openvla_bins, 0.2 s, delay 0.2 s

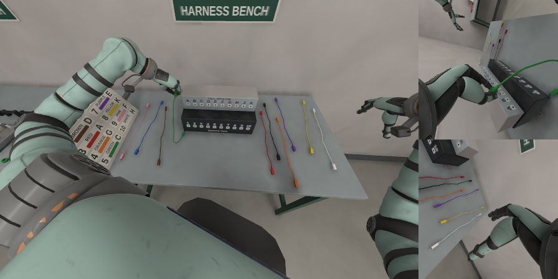R 495 -52 421, 41 50 76, -9 -81 58, 81, tips 13 -10 103, 18 89 104, 3 90 105. L -135 -184 553, 7 18 98, -99 -11 9, 1, tips 12 -30 104, 13 -49 105, 5 -38 53. Base. Head 26 53. Camera 630, -1 -58 -81

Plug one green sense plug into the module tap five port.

128 128 128 128 128 128 255 128 128 128 128 128 128 128 128 128 160 153 149 116 125 126 0 128 128 128 128 128 128 128 128 128 128 128 128 128 128
